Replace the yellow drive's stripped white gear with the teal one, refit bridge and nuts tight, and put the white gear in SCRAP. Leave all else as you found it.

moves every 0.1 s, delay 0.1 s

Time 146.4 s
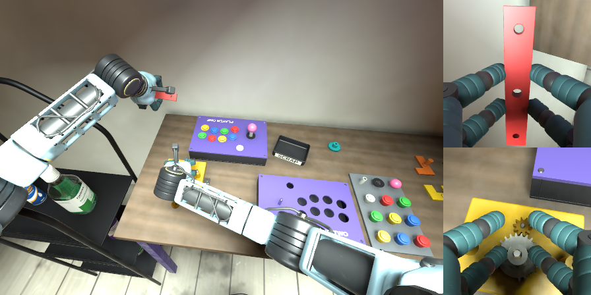C551 R465654353495570571600501507017t519483631i519516631m481517631r481484631e535606276 L448601384501571570488570429016t519516630i519484631m481484630r481516631e407575282 E493550

Rt500521489i500469482m500468482r500532481
Rt500517491r500531482
Rt500492504i500511505m500500501r500499501 L502499499
Rt500491504i500513505
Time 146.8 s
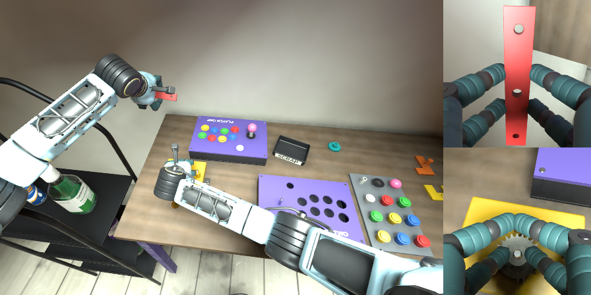C551 R465654353495570571600500507000t519493627i519503626m481515630r481486630e535606276 L448601384501571570488570429016t519516630i519484631m481484630r481516631e407575282 E493550

Ri500512505
hold
R501499500r500502500
R501496499
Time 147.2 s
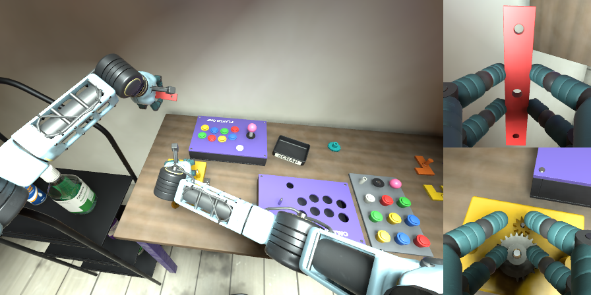C551 R465654353495570571600500507014t519484631i519515631m481516631r481483632e535606276 L448601385501571570488570429016t519516630i519484631m481484630r481516631e407575282 E493550

R501491499t500501500i500499500m500498500
R501485499i500499500r500503499
R501480499
R501476499m500497499
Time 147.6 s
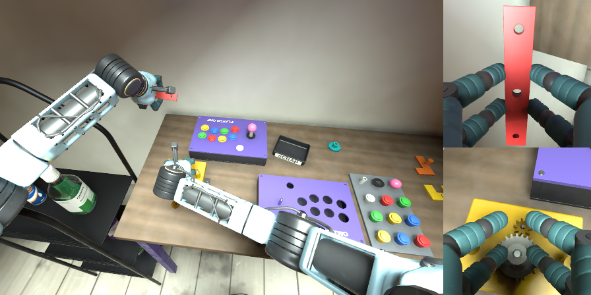C551 R465651353495570571600500507013t519485631i519515631m481516632r481484632e535606276 L448601385501571570488570429016t519516630i519484631m481484630r481516631e407575282 E493550

R502474499r500503498
R502475500r500504498
R502478499m500496498
R501484499m500496499
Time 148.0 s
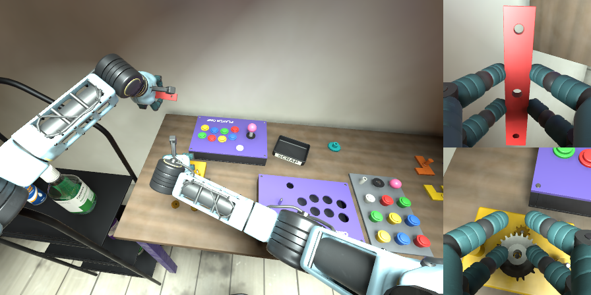C551 R465644353495570571600500508013t519485631i519514631m481516632r481484631e536606277 L448601385501571570488570429016t519516630i519484631m481484630r481516631e407575282 E493550

hold
Rm500496499r500504499
hold
hold
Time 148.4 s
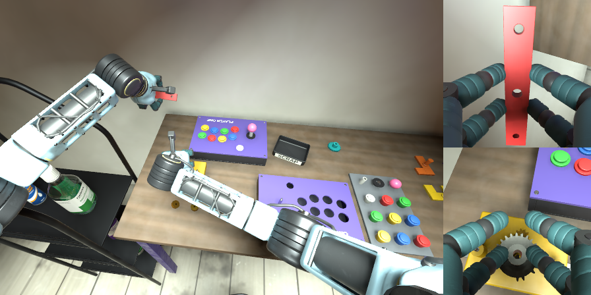C551 R465641353495570571600500508013t519485631i519514631m481516632r481484631e536606277 L448601385501571570488570429016t519516630i519484631m481484630r481516631e407575282 E493550

R508498499m500495498r500505499e508501503
R516497498e516504502
R527496496500497500500e529509501
R535495495499493500500e540512499
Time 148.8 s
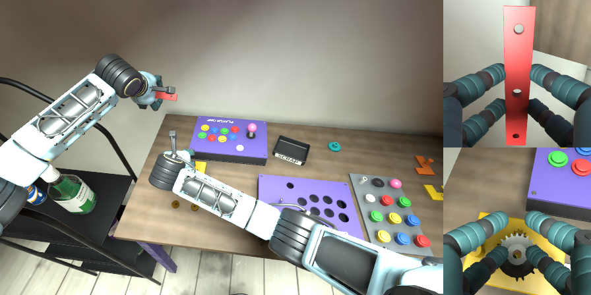C551 R468640352495570571600500508013t519485631i519514631m481515631r481484632e540607278 L448601385501571570488570429016t519516630i519484631m481484630r481516631e407575282 E493550

R545495494499490500500m500495498r500506498e552513496
R553496493499488500500e561511494
R561497492499487500500e569508491 Lt500488495i500524487
R566499491500487500500e575503487
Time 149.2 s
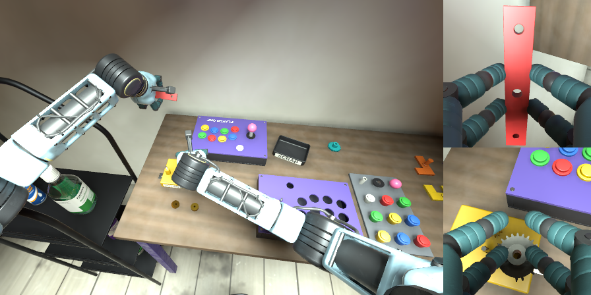C551 R481639351487571570598500518013t519485631i519514631m481515631r481484632e558611276 L448601385501571570488570429016t519517630i519484631m481484630r481516631e407575282 E493550

R567507491500487500500e575498483
R563518491501487500500r500507498e571493480
R549531492501487500500
R533540494501487500500 L500499499
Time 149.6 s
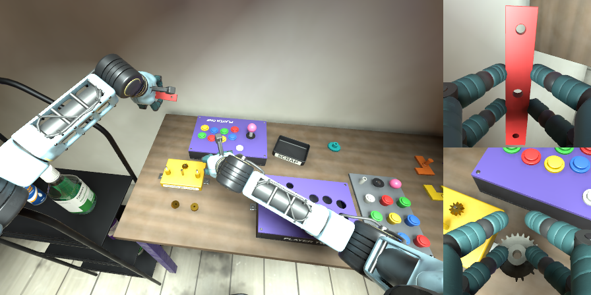C551 R500642348477571567595500532013t519485631i519514631m481515631r481484631e579610270 L448601385501571570488570429016t519517630i519485630m481484630r481516631e407575282 E493550

R517543496501490500500
R508540498500493500500m500494498r500507497 Li500523489
R503533498500496500500
R501525498
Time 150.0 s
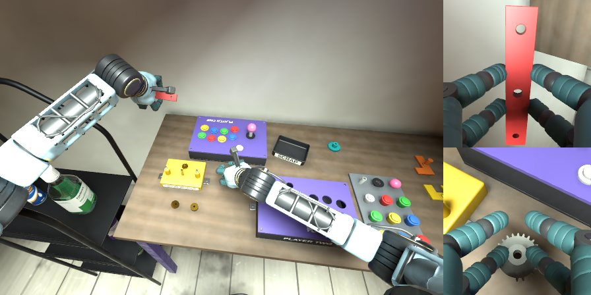C551 R506655347470570565591500542013t519485631i519514631m481516631r481485631e584610266 L448601385501571570488570429016t519517630i519485630m481484630r481516631e407575282 E493550

R500518498
R500512499
Rm500493498
Rt500494500i500507500m500500499r500500498
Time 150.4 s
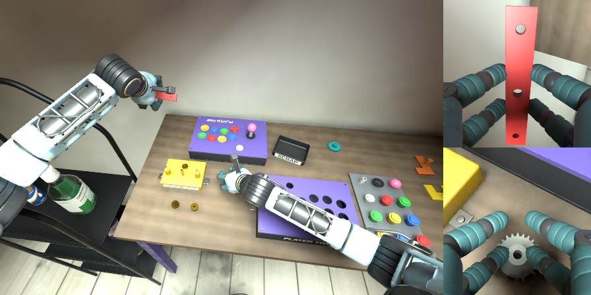C551 R506661347469570564590500543013t519485631i519514631m481516631r481485631e583611265 L448601385501571570488570429016t519517630i519485630m481484630r481516631e407575282 E493550

R500501499500501500500t500491500i500510500m500505499r500496498
R501500499500501501500t500492500m500506499r500494499
Rm500506500r500494500
R500499499500501501500m500505500r500494501
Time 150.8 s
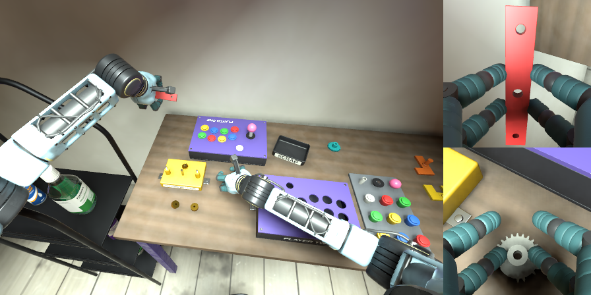C551 R506662347469570565591501542030t519477631i519523631m481520630r481481630e583611265 L448601385501571570488570429016t519517630i519485630m481484630r481516631e407575282 E493550

R500499499m500503501r500496501
hold
Rr500499501
hold
hold
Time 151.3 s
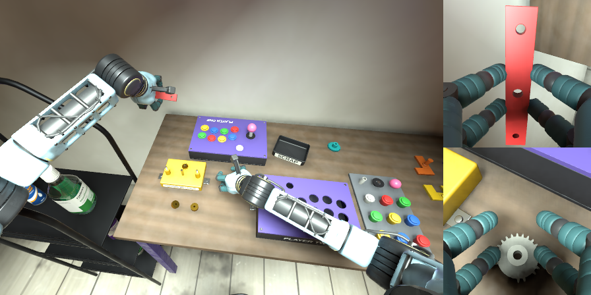C551 R506662347470570565591501541032t519476631i519524631m481524631r481476631e583611265 L448601385501571570488570429016t519517630i519485630m481484630r481516631e407575282 E493550

hold
hold
R499500499
hold
hold
R500499499
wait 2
R500494499e503497505
R500487499
